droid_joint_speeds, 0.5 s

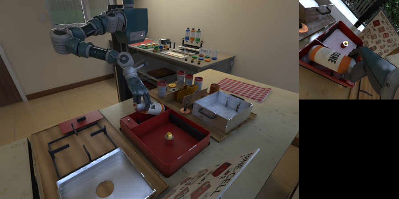R joints 57 73 -76 110 43 -54 55, 522 -319 870, -2 -5 -100, 100 -8 -1, 58, tips 19 9 125, 24 83 126, 6 82 125, -10 43 56, -22 42 51. Torso joints 710. Base. Camera 1025 -724 1277, -64 58 -50, 68 73 -2

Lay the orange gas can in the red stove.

[-0.02, 0.00, 0.00, -0.04, 0.06, 0.09, -0.03, 0.55, 0.000, 0.000, 0.000, 0.000, 0.000, 0.000, 0.000, 0.001, 0.002, 0.000, 0.000, 0.000, 0.000, 0.000, 0.000, 0.000, 0.000, 0.000, 0.000]
